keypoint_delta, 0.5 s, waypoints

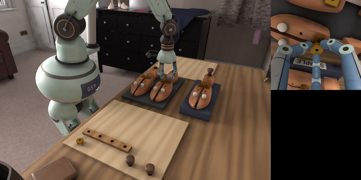R 152 445 912, 1 100 0, 68 0 73, 21, tips 0 -17 146, 17 9 146, -16 11 146. Base. Camera 538, 0 49 87, 100 0 0

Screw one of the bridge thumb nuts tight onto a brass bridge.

R500501503502500536496501462t500505498i491497496m507494496 B500500500
